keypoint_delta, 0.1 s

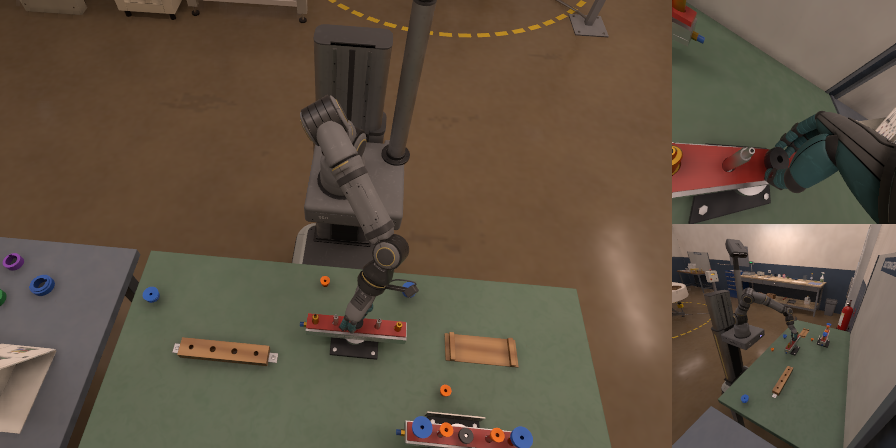R 63 992 371, 2 100 1, -70 2 -71, 23, tips 11 21 104, 17 57 105, 3 56 104. Base. Camera 1109, 1 84 55, 100 -1 0

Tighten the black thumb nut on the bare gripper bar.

R501498500494501469498500526t504516496i499490498m500496499 B500500500
